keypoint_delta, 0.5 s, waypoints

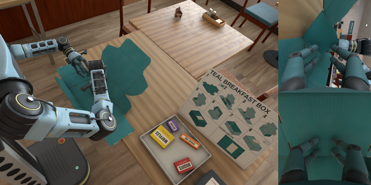R -123 881 619, 0 100 1, -62 0 78, 30, tips 19 -22 131, 19 24 131, -19 26 132, -19 -24 131. L -206 829 735, 68 26 -69, 18 -97 -18, 31, tips 18 24 132, 19 -23 131, -19 -23 131, -19 23 131. Base. Camera 899, 9 80 59, 99 -11 0

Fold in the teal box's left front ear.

R501507499506499491492499508t500493502i500504501m500501501r500495501 L380503540499503501501495499t500500500i500500499m500500500r500500500
